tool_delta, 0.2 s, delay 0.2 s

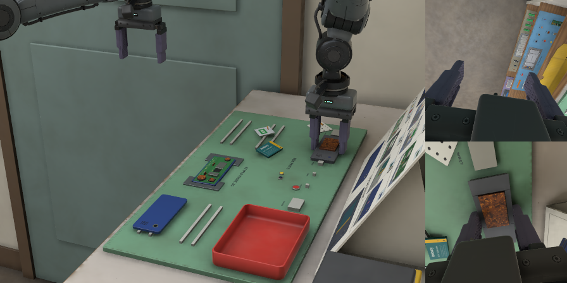R 233 636 1301, 1 100 0, 93 -1 -38, 49. L -182 535 1612, 0 100 0, 93 0 -37, 94. Base. Camera 661, -1 43 90, 100 2 0

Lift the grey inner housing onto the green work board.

R500500502500500501515 B500500500
